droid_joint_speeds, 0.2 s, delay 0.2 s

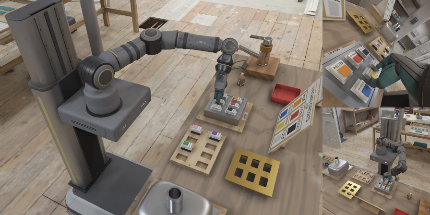R joints -74 82 -81 61 41 95 103, 469 239 62, 0 -2 -100, 1 -100 2, 17, tips 13 18 104, 13 58 106, 6 38 54. Torso joints 472. Base. Camera 671 -627 787, -36 66 -66, 89 45 -4

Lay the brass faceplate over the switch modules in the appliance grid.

[-0.06, -0.12, -0.06, 0.10, -0.06, -0.03, -0.14, 0.78, 0.005, -0.001, 0.000, 0.000, 0.000, 0.000, 0.000, 0.001, 0.006, 0.000, 0.000, 0.000, 0.00]
